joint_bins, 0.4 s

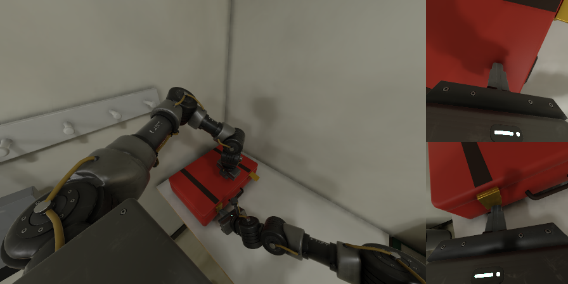R joints 62 -4 -112 89 -13 -34 -100, 399 218 856, 24 71 -66, 95 -31 1, 0. L joints 96 30 -125 101 -63 -15 -27, 541 294 921, 20 17 -96, -10 -98 -20, 0. Torso joints 820. Base. Head 38 38. Camera 114 48 1529, 62 49 -61, 62 -79 0

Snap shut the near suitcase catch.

128 127 128 127 128 129 128 0 128 128 128 128 128 128 128 1 128 128 128 128 128 128
